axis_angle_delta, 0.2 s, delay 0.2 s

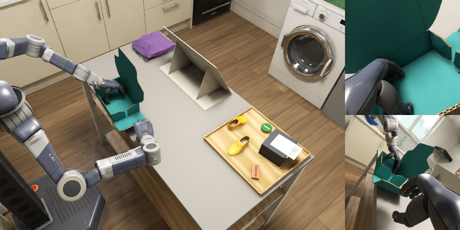R 478 -277 72, 16 46 -87, 29 82 49, 43, tips 15 18 124, 21 76 125, 4 76 125, -12 78 121, -27 80 109. L 517 25 18, 2 -17 -99, -99 10 -4, 62, tips 11 -7 123, 21 -84 126, 4 -84 125, -12 -86 122, -27 -88 109. Base. Camera 142 -994 1111, 38 53 -76, 81 -59 0

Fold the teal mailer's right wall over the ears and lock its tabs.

right position: 0.1 0.3 -2.0; rotation: -0.73 0.68 0.05 0.8; gripper: 4.6; thumb: 0.0 -0.2 0.0; index: 0.0 0.0 0.0; middle: 0.0 0.1 0.0; ring: 0.0 0.0 0.0; little: 0.0 0.0 0.0
left position: -0.2 -0.1 -1.3; rotation: -0.57 -0.69 0.45 0.7; gripper: 6.1; thumb: 0.4 -0.2 0.1; index: 0.0 0.0 0.0; middle: 0.0 0.0 0.0; little: 0.0 0.0 0.0
base: 0.0 0.0 0.0
